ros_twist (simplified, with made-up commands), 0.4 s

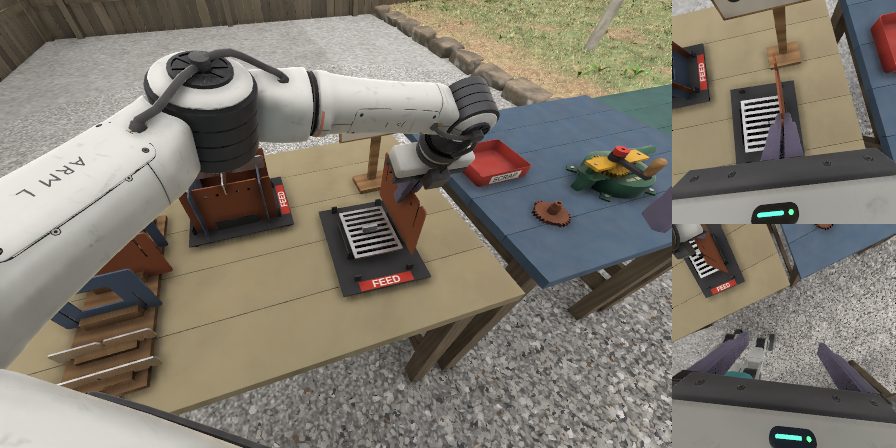R 394 -286 1169, 0 0 -100, 0 -100 0, 128. L 618 2 945, 36 20 -91, 49 -87 0, 3. Head 15 48. Camera 147 21 1353, 65 17 -74, 26 -97 0

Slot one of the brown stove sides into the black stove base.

right_twist: {linear: {x: 0.000, y: 0.000, z: 0.000}, angular: {x: 0.00, y: 0.00, z: 0.00}}
right_gripper: {position: 0.128}
left_twist: {linear: {x: -0.001, y: 0.001, z: -0.014}, angular: {x: 0.00, y: 0.00, z: 0.00}}
left_gripper: {position: 0.000}
head: {pan: 0.00, tilt: 0.00}
